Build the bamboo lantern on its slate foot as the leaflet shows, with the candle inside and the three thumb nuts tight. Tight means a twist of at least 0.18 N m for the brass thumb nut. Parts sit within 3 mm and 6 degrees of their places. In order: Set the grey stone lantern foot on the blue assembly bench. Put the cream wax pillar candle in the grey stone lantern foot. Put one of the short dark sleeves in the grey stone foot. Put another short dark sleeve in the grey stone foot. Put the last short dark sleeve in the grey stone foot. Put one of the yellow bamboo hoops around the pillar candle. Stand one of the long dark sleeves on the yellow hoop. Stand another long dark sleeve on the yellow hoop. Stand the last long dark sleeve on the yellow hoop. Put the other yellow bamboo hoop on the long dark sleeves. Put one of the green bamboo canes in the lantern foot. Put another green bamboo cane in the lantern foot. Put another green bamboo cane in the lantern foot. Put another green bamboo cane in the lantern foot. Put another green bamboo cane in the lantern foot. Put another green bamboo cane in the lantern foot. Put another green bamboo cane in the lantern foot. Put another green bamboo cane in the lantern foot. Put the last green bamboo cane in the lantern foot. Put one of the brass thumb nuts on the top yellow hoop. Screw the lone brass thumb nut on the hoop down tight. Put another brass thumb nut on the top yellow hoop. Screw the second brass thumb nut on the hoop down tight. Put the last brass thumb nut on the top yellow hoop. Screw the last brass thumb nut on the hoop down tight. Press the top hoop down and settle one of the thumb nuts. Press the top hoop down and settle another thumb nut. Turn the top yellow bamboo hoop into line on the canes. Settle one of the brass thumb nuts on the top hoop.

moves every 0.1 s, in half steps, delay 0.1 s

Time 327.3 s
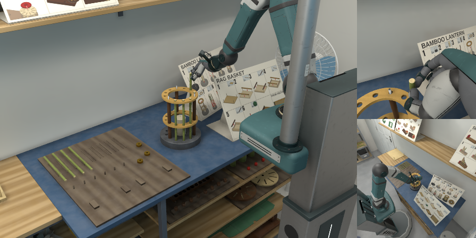C529 R509655629434575503503499600000t519536607i520555608m506545563e576545561

R502510500
R500512500
R500512500
R500510500
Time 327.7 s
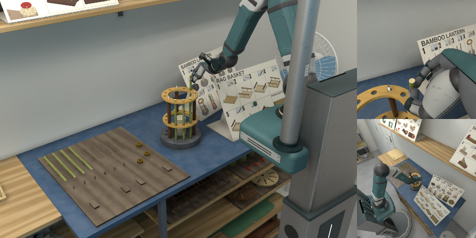C529 R509658629434575503503499600000t519536607i520555608m506545563e575546563

R502510500
R500512500
R500512500
R500512500
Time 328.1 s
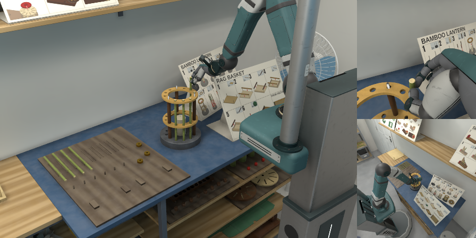C529 R509660629434575503503499600000t519536607i520555608m506545563e574547565

R500510500
R500510500
R500510500
R502512500
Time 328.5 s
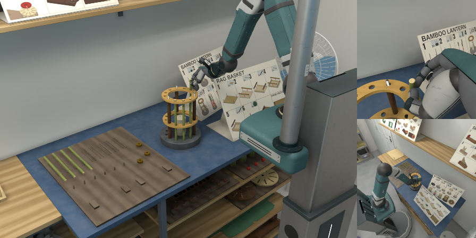C529 R509662629434575503503499600000t519536607i520555608m506545563e572548566

R502512500
R500510500
R500510500
R500512500
